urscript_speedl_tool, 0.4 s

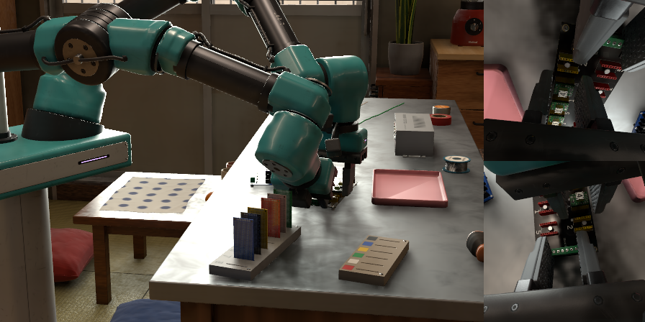R 121 400 1324, 28 62 73, 93 0 -36, 29. L 166 399 1373, 0 100 0, -93 0 36, 29. Camera 426, 0 25 97, 100 1 0

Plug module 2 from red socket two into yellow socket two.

speedl(in_tool([0.000, 0.000, 0.000, 0.00, 0.00, 0.00]), a=5) # right
rq_move(254) # right
speedl(in_tool([-0.006, 0.002, -0.020, 0.00, 0.00, 0.00]), a=5) # left
rq_move(175) # left
